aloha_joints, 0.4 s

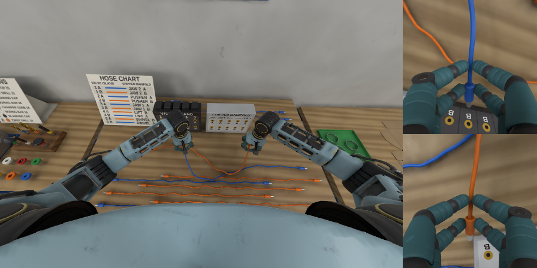R joints 30 51 -55 103 52 -81 -31, 416 -250 940, 2 -1 -100, 26 97 -1, 3, tips 19 -8 129, 19 11 129, -19 12 130, -19 -12 130. L joints 31 24 -56 97 37 -95 -21, 415 89 947, 1 1 -100, -26 97 0, 2, tips 19 10 130, 19 -9 130, -19 -13 131, -19 12 131. Torso joints 890. Base. Head 0 60. Camera 120 -1 1574, 51 0 -86, 0 -100 0
[0.536, 0.411, -0.982, 1.690, 0.653, -1.661, -0.368, 0.02, 0.019, 0.010, 0.130, 0.019, -0.009, 0.130, -0.019, -0.013, 0.131, -0.019, 0.012, 0.131, 0.516, 0.894, -0.966, 1.804, 0.903, -1.420, -0.548, 0.02, 0.019, -0.008, 0.129, 0.019, 0.011, 0.129, -0.019, 0.012, 0.130, -0.019, -0.012, 0.130, 0.890, 0.000, 0.000, 0.000, 0.002, 1.039]

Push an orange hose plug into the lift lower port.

[0.670, 0.306, -1.037, 1.357, 0.701, -1.510, -0.747, 0.01, 0.019, -0.004, 0.123, 0.019, 0.012, 0.119, -0.019, 0.010, 0.119, -0.019, -0.012, 0.119, 0.638, 0.733, -1.016, 1.513, 0.918, -1.379, -0.898, 0.00, 0.019, 0.012, 0.118, 0.019, -0.019, 0.111, -0.019, -0.021, 0.110, -0.019, 0.020, 0.110, 0.890, 0.000, 0.000, 0.000, 0.002, 1.038]
